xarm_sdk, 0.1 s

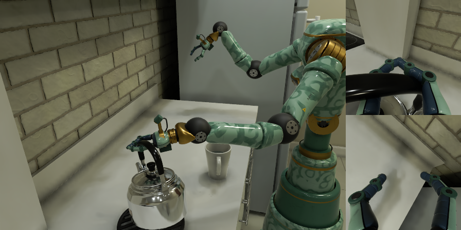R 555 -167 299, 68 21 -71, 58 -74 34, 44, tips 0 -28 96, 0 27 96. L 512 584 231, 87 49 -11, 49 -87 5, 0, tips 0 -3 93, 0 -5 97. Camera 200 1107 565, 32 -86 -39, -94 -33 -5
right.set_servo_cartesian([554.7, -167.1, 299.3, 154.4, -38.4, 54.9])
right.set_gripper_position(449)
right.move_thumb(0.0, -27.8, 96.1)
right.move_index(0.0, 27.1, 96.4)
left.set_servo_cartesian([512.3, 584.3, 231.5, 156.4, -82.9, 53.0])
left.set_gripper_position(0)
left.move_thumb(0.0, -2.7, 93.0)
left.move_index(0.0, -5.2, 96.9)

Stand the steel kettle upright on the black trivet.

right.set_servo_cartesian([554.8, -167.2, 299.1, 154.5, -38.5, 54.8])
right.set_gripper_position(453)
right.move_thumb(0.0, -27.9, 96.1)
right.move_index(0.0, 27.3, 96.5)
left.set_servo_cartesian([523.5, 598.7, 227.5, 160.4, -83.0, 51.0])
left.move_thumb(0.0, -23.7, 75.0)
left.move_index(0.0, 30.3, 59.6)
